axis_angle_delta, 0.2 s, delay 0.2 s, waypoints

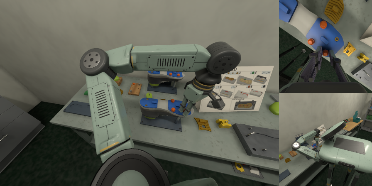R 435 -281 991, 0 0 -100, 27 -96 0, 22. Base. Head -12 45. Camera 235 -17 1350, 69 -15 -71, -21 -98 0

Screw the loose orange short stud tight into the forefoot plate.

position: 0.0 0.0 -0.1; rotation: 0.00 0.00 1.00 50.8
base: 0.0 0.0 0.0
head: -0.1 0.0
